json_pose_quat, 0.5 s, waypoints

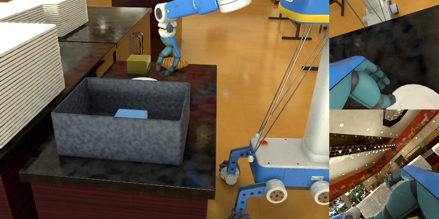R 522 -228 295, 9 99 5, 96 -10 26, 96, tips 15 -12 123, 21 106 124, 4 106 125. L 606 105 64, 50 29 -82, 71 40 58, 25, tips 15 -27 124, 21 -67 125, 4 -67 125. Camera 527 1352 518, 5 -89 -45, -100 -6 0
{"right": {"position": [0.522, -0.228, 0.295], "rotation": [0.412, -0.443, -0.530, -0.594], "gripper": 0.096, "thumb": [0.015, -0.012, 0.123], "index": [0.021, 0.106, 0.124], "middle": [0.004, 0.106, 0.125]}, "left": {"position": [0.606, 0.105, 0.064], "rotation": [0.150, 0.479, 0.824, 0.263], "gripper": 0.025, "thumb": [0.015, -0.027, 0.124], "index": [0.021, -0.067, 0.125], "middle": [0.004, -0.067, 0.125]}}

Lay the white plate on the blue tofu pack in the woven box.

{"left": {"position": [0.623, 0.115, 0.025], "rotation": [0.149, 0.479, 0.826, 0.258], "thumb": [0.015, -0.028, 0.124], "middle": [0.004, -0.067, 0.126]}}
